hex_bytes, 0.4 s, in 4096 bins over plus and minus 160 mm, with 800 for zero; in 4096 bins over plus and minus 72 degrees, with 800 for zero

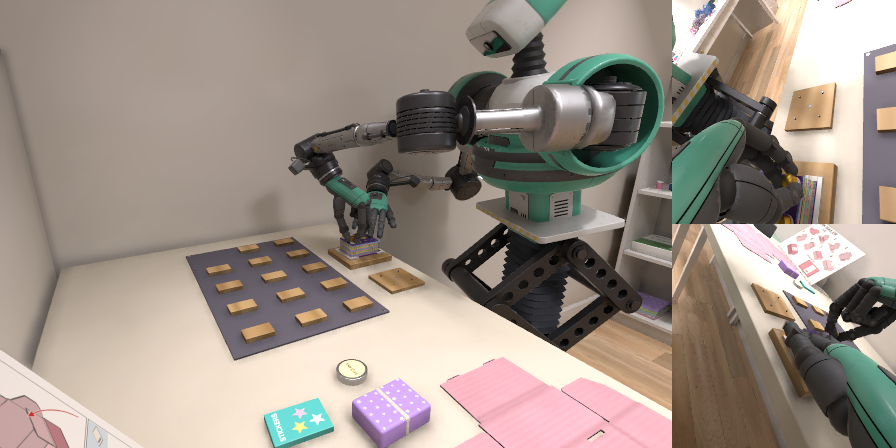R 110 362 979, -6 96 -28, -19 -29 -94, 28, tips 55 104 74, 27 141 101, 5 154 102, -18 146 97, -40 124 84. L 35 302 849, 2 100 0, -90 2 43, 2, tips 20 -39 124, 23 -61 126, 6 -52 123, -10 -43 56, -22 -41 51. Base. Camera 362, 0 31 95, 100 1 0

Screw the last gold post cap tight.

800800800800800800DC38008008008008008007F47FC8028048077F68008008007FE7FE8028017F4828FFF7EA82180A8037F280A8077F47FC800800800800800800800800800
